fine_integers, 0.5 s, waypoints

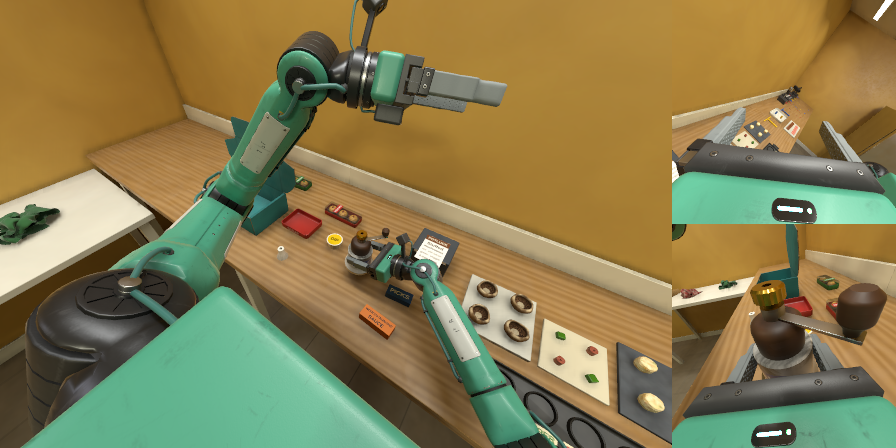R 552 284 94, 1 97 -25, 100 -1 1, 73. L 490 114 579, 40 -91 -10, -82 -41 39, 110. Base. Head 37 44. Camera 123 52 689, 57 42 -70, 60 -80 0
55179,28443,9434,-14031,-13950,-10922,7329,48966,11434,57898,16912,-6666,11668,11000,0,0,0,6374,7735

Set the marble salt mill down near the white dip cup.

54258,28991,6125,-13735,-14120,-10669,6500,48892,11420,57932,16896,-6658,11673,11000,-3,-6,-3,6367,7729
